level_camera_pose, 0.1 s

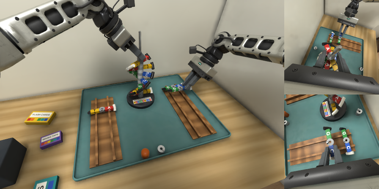R 197 353 458, -50 86 -12, -24 0 97, 15. L -9 203 448, 61 76 22, 33 0 -94, 34. Base. Head -12 42. Camera 430, 0 66 75, 100 0 0
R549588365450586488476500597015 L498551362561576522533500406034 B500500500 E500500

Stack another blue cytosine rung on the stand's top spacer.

R548584364449586493487500599000 L496550361561576522534500406040
